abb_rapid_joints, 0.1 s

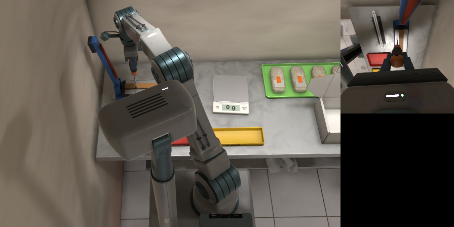R joints -36 31 -9 83 5 66 112, 551 282 1114, 1 0 -100, 100 7 1, 31. Torso joints 588. Base. Camera -448 110 2315, 54 2 -84, 0 -100 -3
MoveAbsJ [-35.7,31.4,-8.6,82.6,4.9,65.9,112.2], vmax, fine, tool0;
g_MoveTo 30.9;
Set_torso [588.1];
Set_base [0.0,0.0,0.0];

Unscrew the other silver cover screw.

MoveAbsJ [-35.7,31.6,-8.6,82.7,4.9,65.7,112.0], vmax, fine, tool0;
g_MoveTo 21.5;
